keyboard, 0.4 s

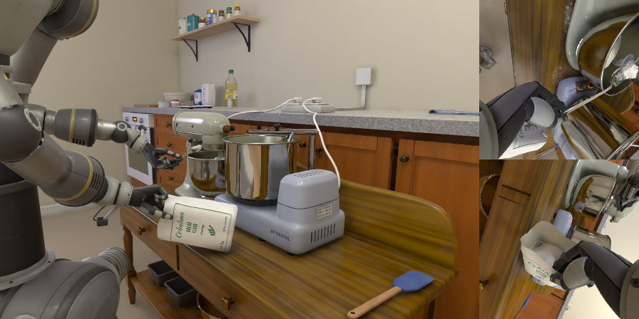R -181 297 798, 85 42 -32, 35 -1 94, 0, tips 13 33 104, 20 43 105, 5 44 105, -9 36 46, -18 35 43. L -204 190 1046, 100 -2 -3, -2 -99 -13, 0, tips 12 -35 104, 20 -44 106, 5 -44 105, -9 -36 47, -18 -36 43. Camera 408, 0 18 98, 100 1 0

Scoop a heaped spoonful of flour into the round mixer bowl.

R> index 0 2 1 L> d4 r23 w10 k14 j5
